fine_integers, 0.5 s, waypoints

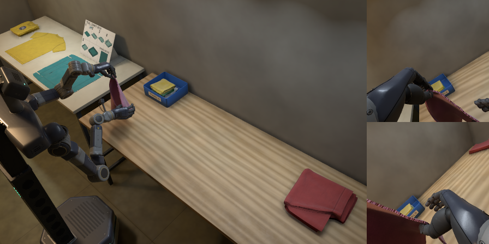R 577 -91 1037, 77 53 -35, 57 -82 0, 47, tips 15 16 124, 21 78 125, 4 78 126, -13 78 121, -28 80 109. L 589 -1 1208, 40 -16 -90, -91 6 -41, 0, tips 15 -42 125, 20 -54 127, 3 -53 127, -12 -47 122, -28 -49 109. Base. Camera -231 -1402 2305, 50 51 -69, 67 -74 -6
57727,-9145,103720,-22267,-6955,-15515,4668,1478,1602,12429,2090,7754,12538,390,7785,12559,-1281,7820,12137,-2786,7973,10922,58892,-102,120768,-19494,21341,-5912,0,1483,-4178,12499,2036,-5391,12657,326,-5344,12663,-1249,-4709,12182,-2793,-4897,10940,0,0,0

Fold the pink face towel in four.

57726,-9134,103738,-22277,-6953,-15509,4685,1485,1582,12429,2087,7759,12535,394,7790,12556,-1278,7826,12135,-2780,7991,10920,58890,-87,120777,-19498,21343,-5908,0,1866,-7514,10855,1937,-3285,11719,467,-4154,12064,-1240,-4732,12162,-2785,-4895,10940,2,-4,0
